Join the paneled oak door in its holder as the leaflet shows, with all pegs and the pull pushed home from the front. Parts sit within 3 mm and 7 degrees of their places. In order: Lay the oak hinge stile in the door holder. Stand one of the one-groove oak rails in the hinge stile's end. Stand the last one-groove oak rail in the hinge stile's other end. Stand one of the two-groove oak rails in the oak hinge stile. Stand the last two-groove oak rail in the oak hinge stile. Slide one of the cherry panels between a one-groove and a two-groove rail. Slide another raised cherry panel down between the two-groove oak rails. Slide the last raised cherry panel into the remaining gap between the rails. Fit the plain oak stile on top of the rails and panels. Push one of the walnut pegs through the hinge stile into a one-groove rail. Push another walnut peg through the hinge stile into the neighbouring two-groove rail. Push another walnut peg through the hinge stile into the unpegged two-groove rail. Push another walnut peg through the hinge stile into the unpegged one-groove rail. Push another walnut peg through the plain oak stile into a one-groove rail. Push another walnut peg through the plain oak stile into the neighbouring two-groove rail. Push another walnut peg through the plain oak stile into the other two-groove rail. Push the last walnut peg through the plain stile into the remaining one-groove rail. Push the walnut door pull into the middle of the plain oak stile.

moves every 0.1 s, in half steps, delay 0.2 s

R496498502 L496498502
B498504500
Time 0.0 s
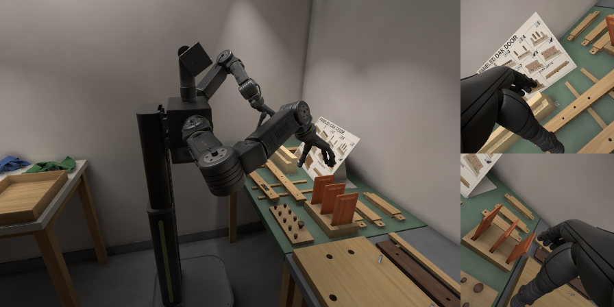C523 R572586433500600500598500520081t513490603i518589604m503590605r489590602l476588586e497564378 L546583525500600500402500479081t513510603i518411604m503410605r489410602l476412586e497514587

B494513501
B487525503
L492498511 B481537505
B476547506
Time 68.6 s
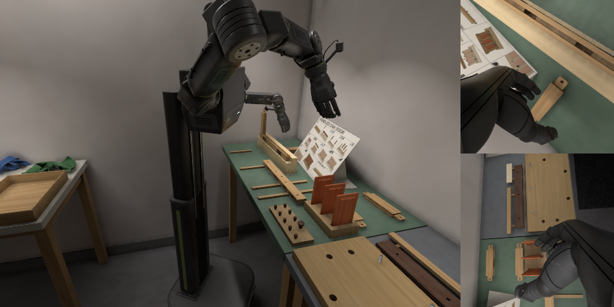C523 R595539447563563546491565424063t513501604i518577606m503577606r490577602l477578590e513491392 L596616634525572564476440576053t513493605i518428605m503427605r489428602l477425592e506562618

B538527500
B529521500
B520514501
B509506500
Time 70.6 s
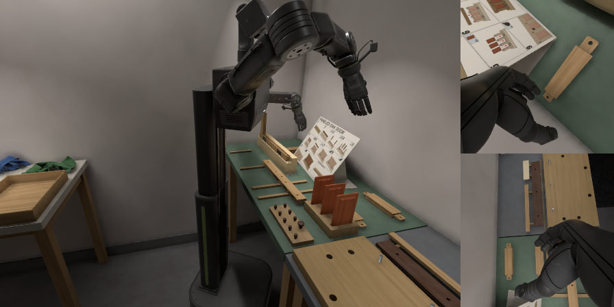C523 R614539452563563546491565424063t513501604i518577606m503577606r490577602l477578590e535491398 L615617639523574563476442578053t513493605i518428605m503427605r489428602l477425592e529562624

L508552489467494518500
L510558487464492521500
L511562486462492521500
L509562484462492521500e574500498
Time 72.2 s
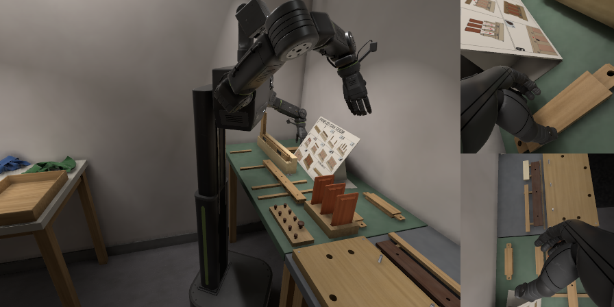C523 R614539452563563546491565424063t513501604i518577606m503577606r490577602l477578590e535491398 L618646634496597522479478595053t513493605i518428605m503427605r489428602l477425592e557566620

L497502500
L496508502500498500500
L496518505
L497528508
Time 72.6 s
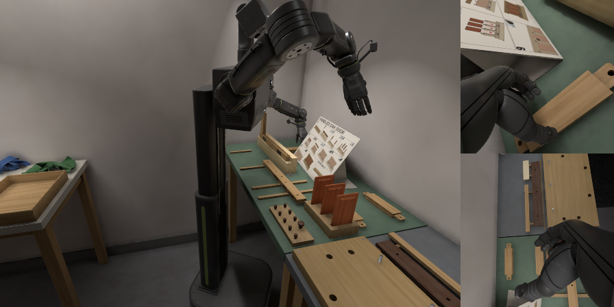C523 R614539452563563546491565424063t513501604i518577606m503577606r490577602l477578590e535491398 L618647634496597522479478595053t513493605i518428605m503427605r489428602l477425592e558567620

L497534508
L497536508
L496528505
L498520503502500501500
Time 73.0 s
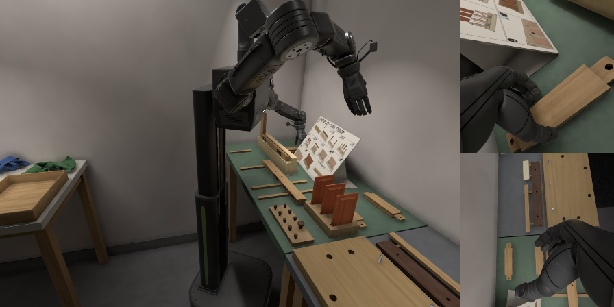C523 R614539452563563546491565424063t513501604i518577606m503577606r490577602l477578590e535491398 L618652636495598522478478595053t513493605i518428605m503427605r489428602l477425592e561570617

L497510500
L497504500
hold
Lt500498500i500503500m500503500r500503500l500503500
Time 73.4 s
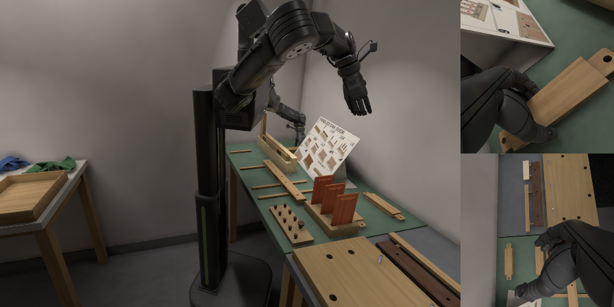C523 R614539452563563546491565424063t513501604i518577606m503577606r490577602l477578590e535491398 L618655636495597522478477595053t513493605i517428605m503427605r489428602l477425592e563572615

Lt500495500i500505500m500505500r500505500l500505500
Li500505500
Lt500496500i500505500m500505500r500505500l499504500
Lt500496500i500505500m500505500r500505500l499505500
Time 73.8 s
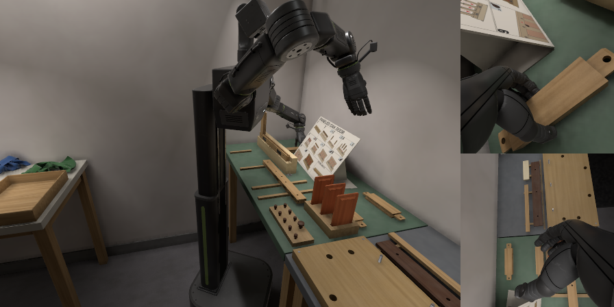C523 R614539452563563546491565424063t513501604i518577606m503577606r490577602l477578590e535491398 L617655636495597522478477595046t513490605i517431605m503431605r489432602l477430592e563572615

Lt500501500i500505500m501500500r500505500
Lt500493499i500503500m500501500l500504500
Lt501478496i500509499m500504499
Lt503465490i500515497m500508498r501504499
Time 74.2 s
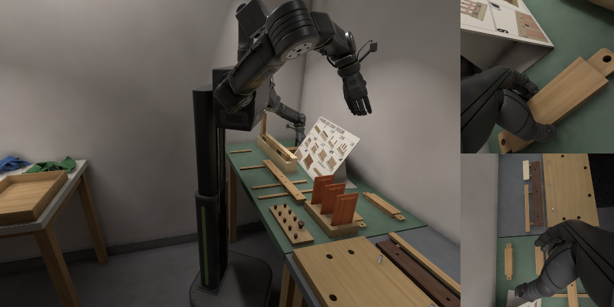C523 R614539452563563546491565424063t513501604i518577606m503577606r490577602l477578590e535491398 L617655637495597522478477595044t513491605i517434605m504433605r489436602l477435592e563572615

Lt503464489i500517497m500509498
Lt503464488i500520495m500512497r501505499l500502500
Ll500503500
Ll500502500
